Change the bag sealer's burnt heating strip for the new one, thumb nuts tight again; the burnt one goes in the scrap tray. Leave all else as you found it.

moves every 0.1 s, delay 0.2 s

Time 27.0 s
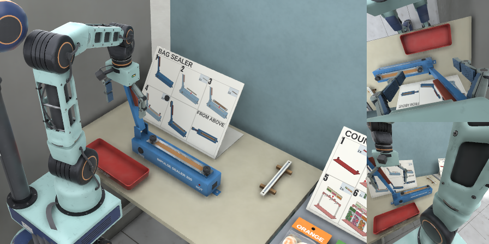C539 R453736552500600501420499560138e425638473

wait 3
Re505500498
hold
Re505500498
hold
hold
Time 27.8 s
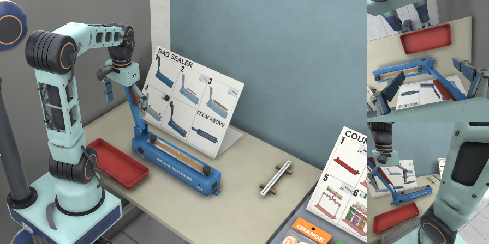C539 R453736552500600501420499560138e427638472

Re504500499
hold
hold
hold
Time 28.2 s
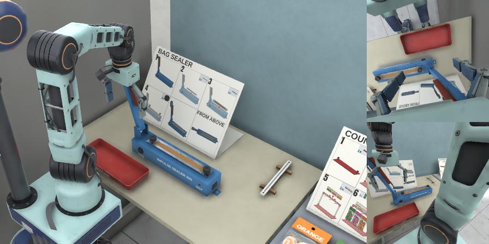C539 R453736552500600501420499560138e428637472

hold
B499498500
B495493500
B490486500
B485480500
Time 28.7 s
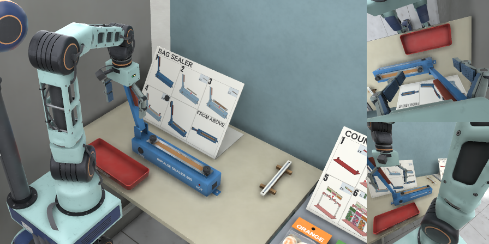C539 R453736551500600500420500560138e429638471

B482474500
B479470500
B477467500
B476466500
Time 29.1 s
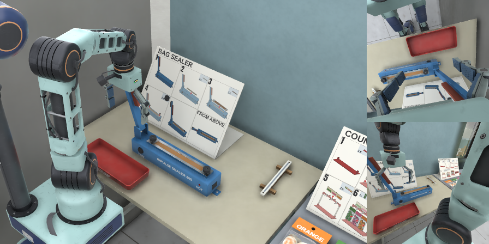C539 R456736540500600500420500560138e433638458

B476466501
B477468501
B479471500
B483476500
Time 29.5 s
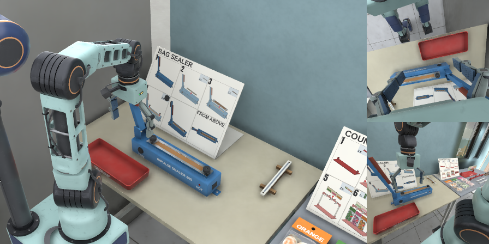C539 R462736523500600501420499559138e438638441

B487481500
B491488500
B496494500
hold
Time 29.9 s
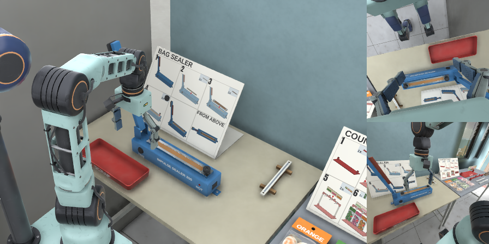C539 R466736511500600501420499559138e442638431

hold
hold
hold
hold
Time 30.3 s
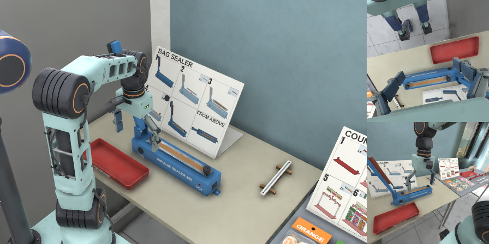C539 R466736511500600501420499559138e442638431

R505502500500506500500
R510504500499514500486
R519507501499527500500
R528510501500538500474
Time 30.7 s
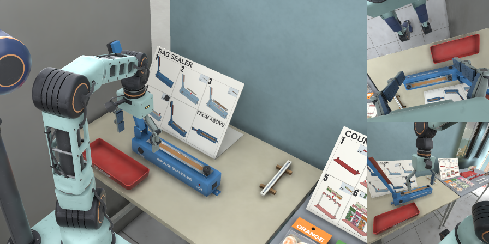C539 R468737511500600500426500567137e442637432

R533512501500544499500
R534513501500547499482
R535513501500549499500
R535513500500548499482
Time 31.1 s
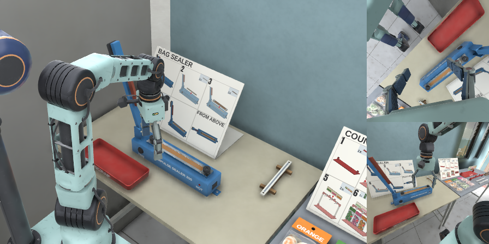C539 R483743512500600499489501599101e444638441

R536513501500549499500
R535514501500549499482
R534513501501548499500
R535513501500548499482
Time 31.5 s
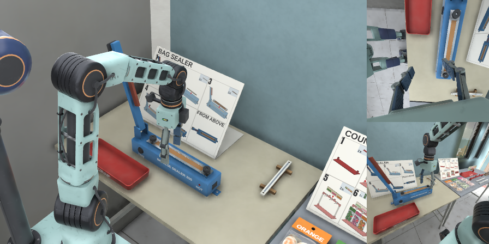C539 R499749513499600499559501581077e448640451

R535513501500548499500
R535513501500548499479
R533512500500546499500e510511527
R531512501500542499500
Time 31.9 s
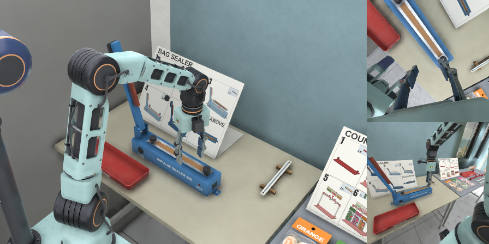C539 R514754513499600499598501521053e454643463

R522509502500531499500
R514505500500520499500
R506502500501509499500
R502500500
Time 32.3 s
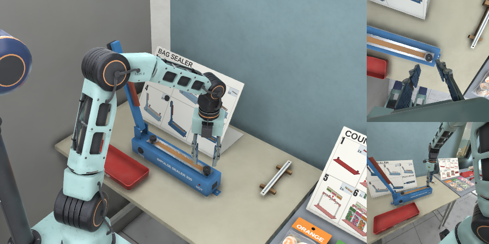C539 R523757514499600499598501480049e457648472

R500499500500500499500
hold
hold
hold
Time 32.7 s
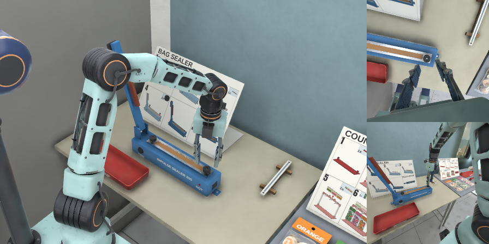C539 R523757514500600500598500479049e457648472

hold
R500504502500500500496
R501509503500500501486
R501514505
R501516506
R501517505
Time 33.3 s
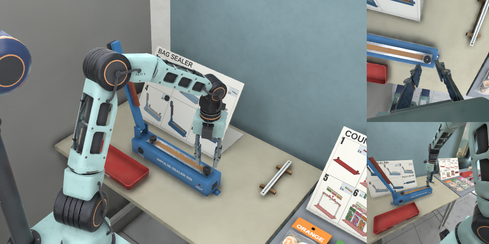C539 R523760515500600500598500479035e459649474

R501515503
R500513501
R500511500
R500507499
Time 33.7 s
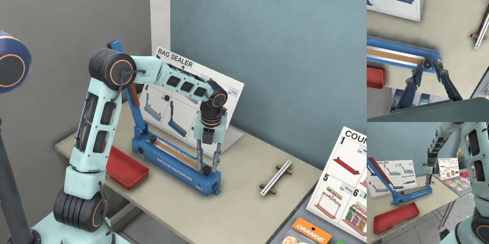C539 R523767517499600499598501479035e460652478

R500502499500500500482
hold
hold
R500500500
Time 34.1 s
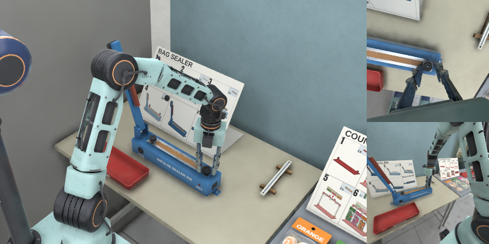C539 R523769517499600500598500479030e461652478

hold
hold
R500500500500496500490
R500500500501476500500
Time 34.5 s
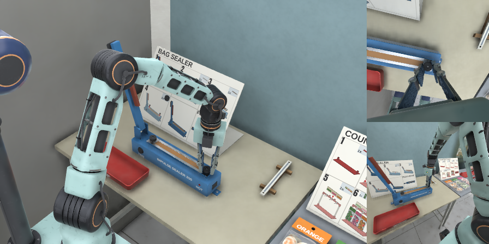C539 R523769517499600500598500479024e461652478

R500500500501454500500
R500500500501444500500
R500499500500442500500
R500499500501442500500
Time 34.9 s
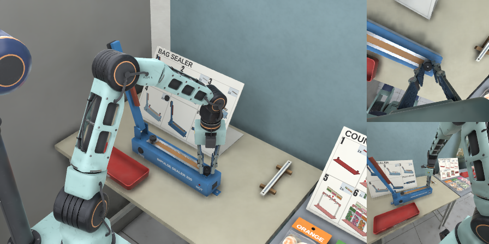C539 R523769517500600500597500525024e463651475

R500499500501442501500
R500499500501442501500
R500499500501443500500
R500499500501443500500
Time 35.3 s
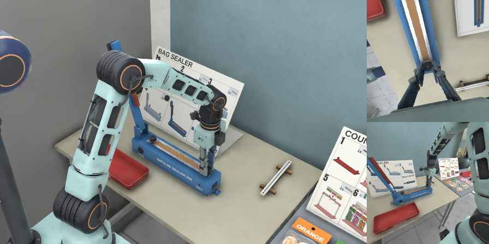C539 R523769517500600500543500590024e467650471

R500499500501442501500
R500499500500443501500
R500499499501442501500
R500499499501442501500
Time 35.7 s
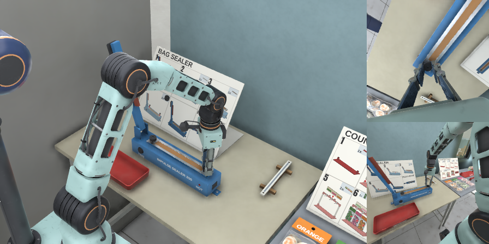C539 R523769517500600499451501587024e470650467

R500499499500442501500
R501499499500443501500
R501499499500442501500
R501498499500442501500
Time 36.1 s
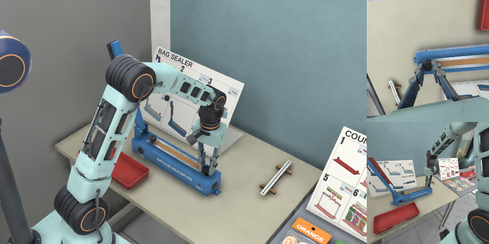C539 R523769517500600500404500529024e474650463

R501498499500443501500
R501498499500442501500
R502498499500443501500
R502498499500443500500
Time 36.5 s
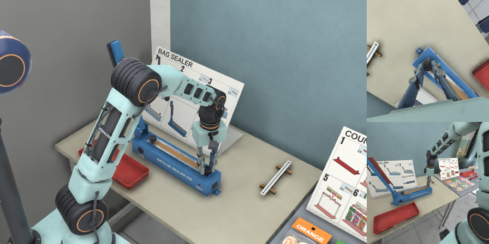C539 R523769517500600500416500446024e477650460

R502498499500442500500
R502498499500443500500
R502498499500447500500
R502498499500466500500
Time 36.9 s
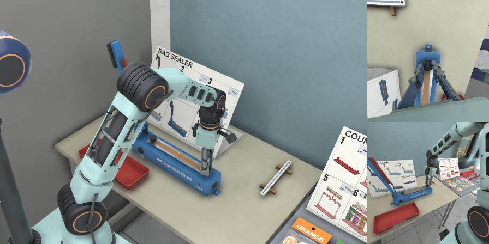C539 R523769517500600500486500401024e482651456

hold
hold
hold
R500500500500500500500
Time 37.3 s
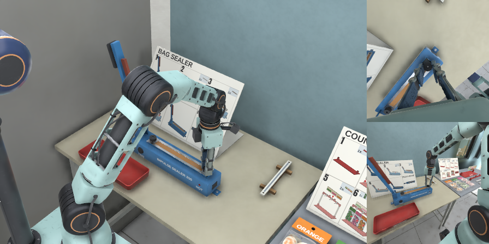C539 R523769517500600500528500404024e483651455

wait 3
R500500500500500500510
hold
hold
R500500500
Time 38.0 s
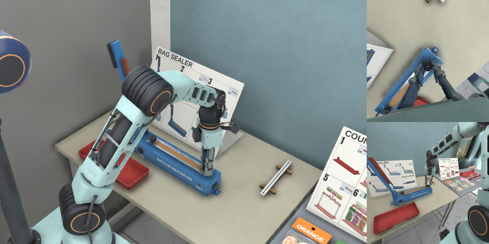C539 R523769517500600499528499404030e483651455

R501500500500510500500
R502498500500532500500
R502498501500550500500
R501499500500556500500
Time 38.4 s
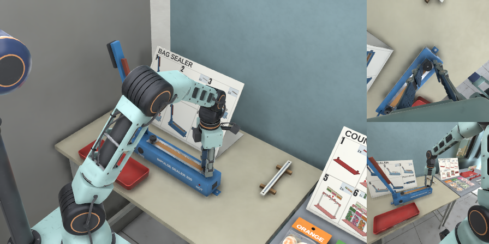C539 R523769517500600500506500400034e482651456

R501500500500557500500
R500500500500557500500
R500500500499558499500
R499500500499558500500
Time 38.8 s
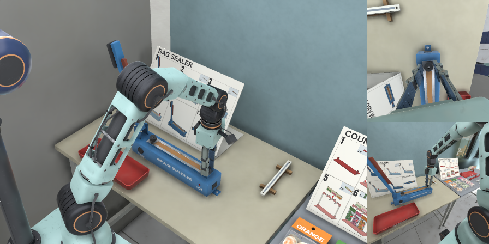C539 R524769517499600500429500429034e478650459

R499500501500557500500
R500500500500558500500
R500500500499557500500
R500500500499558500500
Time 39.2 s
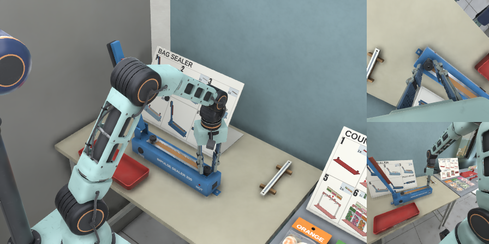C539 R523769517500600500400500497034e474650463

R500500500499557499500
R500500500500557499500
R500500500500557500500
R500500500500557500500
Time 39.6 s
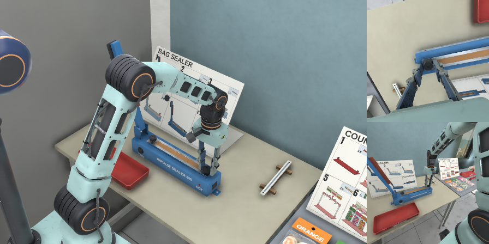C539 R524768517500600500434500575034e471650467

R500501500499558500500
R499501500499557500500
R500500500500558500500
R500500500500558499500
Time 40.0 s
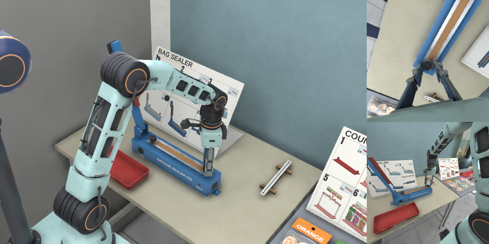C539 R524769517500600500524500597034e467650471

R500500500499557500500
R499500500499557500500
R500500500499557500500
R500500500500557499500
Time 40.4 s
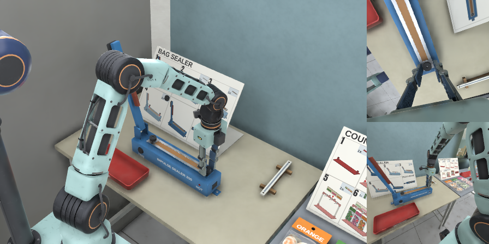C539 R524769517500600500590501544034e464651475

R500500500500549499500
R500500500500526500500
R500501500499507500484
hold
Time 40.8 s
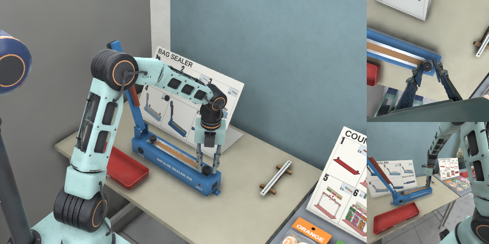C539 R523768517500600500598500480034e460652478

R500500500
hold
hold
hold
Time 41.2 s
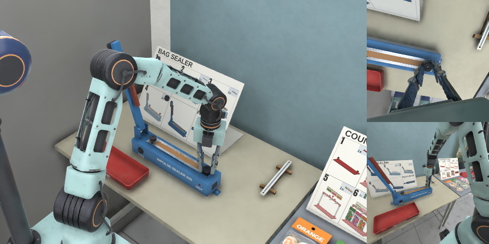C539 R523769517500600499598500479026e460652479

R501499500501491500490
R501499500501469500500
R501499500501450500500
R502499500501442500500
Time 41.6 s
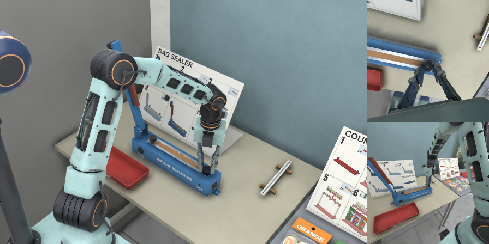C539 R523769517500600500599500490025e461652477

R502499500501442501500
R502499500501442501500
R502499500501442500500
R503499500500441500500
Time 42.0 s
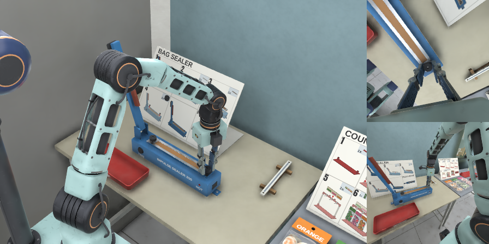C539 R523769517500600500574500567025e465650473

R503499500501442500500
R503499500501443500500
R503498500501441500500
R503498500501441500500
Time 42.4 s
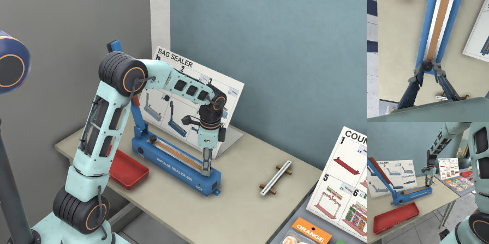C539 R523769517499600500497500600025e469650469

R503498501501442500500
R503498501501442500500
R503498501501442500500
R503498501501442501500
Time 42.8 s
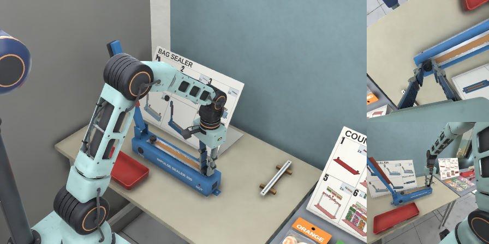C539 R523769517500600499421501562025e472650465

R503498501501442501500
R503498501502441501500
R503498501501441501500
R503498501501442500500
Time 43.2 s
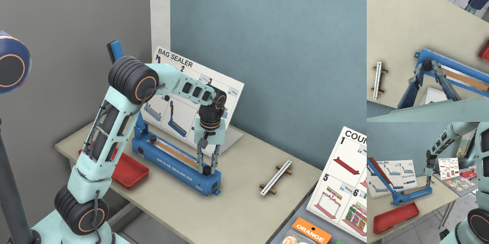C539 R523769517500600499402500480025e476650462

R502498501501442500500
R502497501501442500500
R502497501501441500500
R502497501501442500500
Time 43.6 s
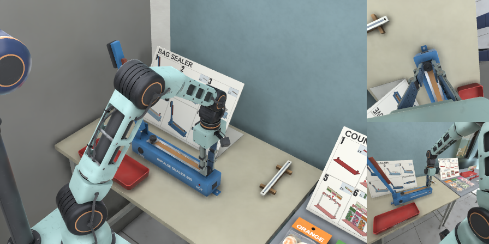C539 R523769517500600500451500413025e479650458

R502497500501451500500
R502497500500472500500
hold
hold
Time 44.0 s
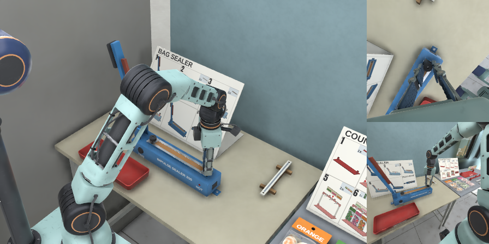C539 R523769517500600499524500403025e483651455

R500500500
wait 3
R500500500500500500510
R500500500500500500508
hold
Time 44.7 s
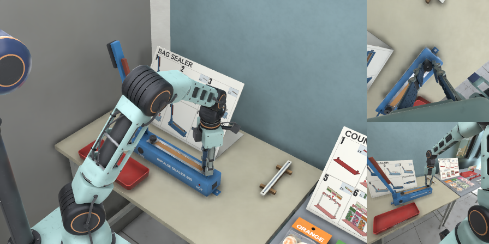C539 R523769517500600499527500404025e483651455

hold
hold
R500499500500515500500
R501498500500538500500
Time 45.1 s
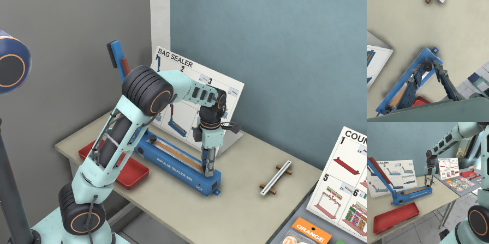C539 R523769517500600499527500404033e483651455

R502498500500553500500
R501499500500557499500
R500500500500557499500
R499500500500558500500
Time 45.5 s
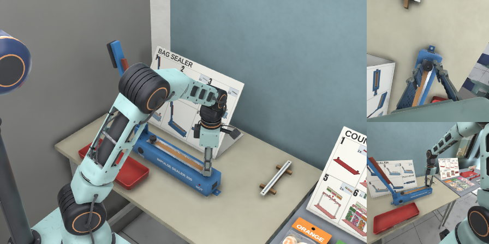C539 R524768517500600500459500409033e479650458

R500500500500558500500
R500500500499558500500
R500500500499558500500
R500500500500558500500
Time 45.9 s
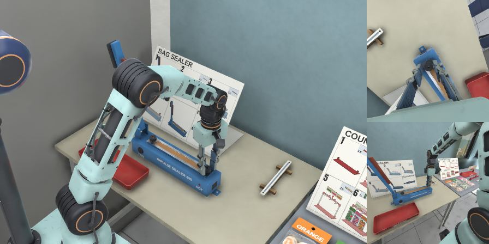C539 R523768517500600500404500472033e476650462

R500500500500557500500
R500500500499557500500
R500501500499557500500
R499501500500557500500
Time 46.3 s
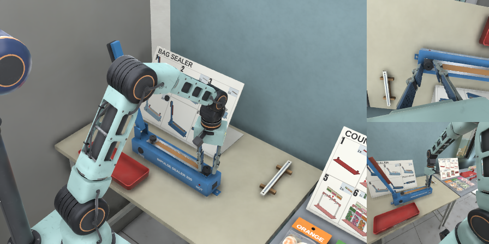C539 R524768517500600500417500555033e472650465

R499500500500557499500
R500500500499558499500
R500500500499558500500
R500500500500557500500
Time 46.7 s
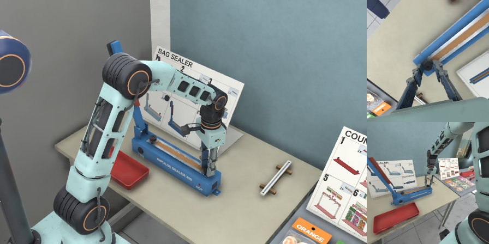C539 R523768517500600500477500597033e468650469

R500500500500558500500
R500500500499557500500
R500500500499557500500
R500500500499557499500
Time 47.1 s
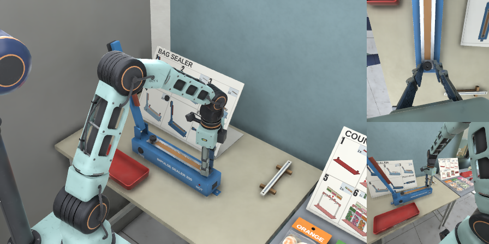C539 R524768517499600500568500574033e465650473

R500501500500558499500
R500501500500558500500
R500500500500542500500
R500500501499520500484
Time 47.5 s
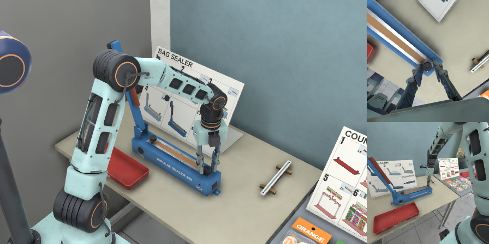C539 R524768517500600500600500497033e461652477

hold
R500500500
hold
hold
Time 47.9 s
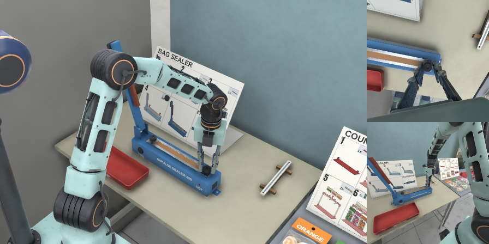C539 R523768517499600500598501479025e460652479

R501499499501485500500
R501499499501461500490
R501499499501446500500
R501499499500443500500
